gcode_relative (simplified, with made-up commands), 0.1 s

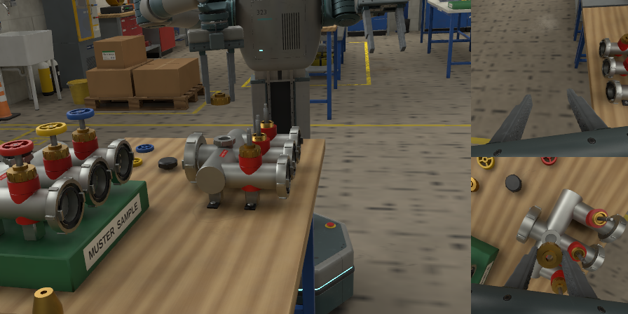R 748 -159 234, -1 0 -100, -17 99 0, 48. L 584 278 312, 61 1 -79, 3 -100 0, 70. Base. Camera 1989 -26 513, -94 -8 -33, -6 100 -6

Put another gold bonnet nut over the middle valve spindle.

T1 G91 G1 X1.6 Y18.7 Z-2.9 A0.0 B-0.1 C2.5 S37.6
T2 G91 G1 X-0.1 Y0.4 Z-0.1
